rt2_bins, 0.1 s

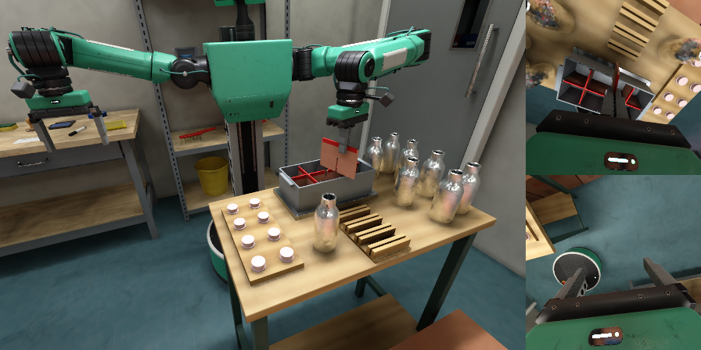R 440 -536 257, 0 0 -100, 0 -100 0, 110. L 579 137 192, 1 0 -100, 32 -95 0, 2. Base. Camera 1134 -253 466, -85 23 -48, 29 96 -4

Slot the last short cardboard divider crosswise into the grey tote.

0 128 128 128 128 128 128 0 118 127 129 128 127 114 255 128 128 128
